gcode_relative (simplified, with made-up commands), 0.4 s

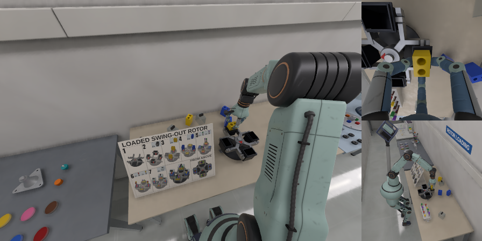R 434 -257 132, -3 1 -100, 86 -50 -3, 37, tips 0 -27 147, 23 13 146, -23 13 146. Base. Camera 51 188 683, 66 -18 -73, -27 -96 0

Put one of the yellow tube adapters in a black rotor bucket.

G91 G1 X0.6 Y-0.3 Z-16.7 A0.0 B0.0 C0.0 S22.1
M100 (middle) -1.8 0.4 0.9
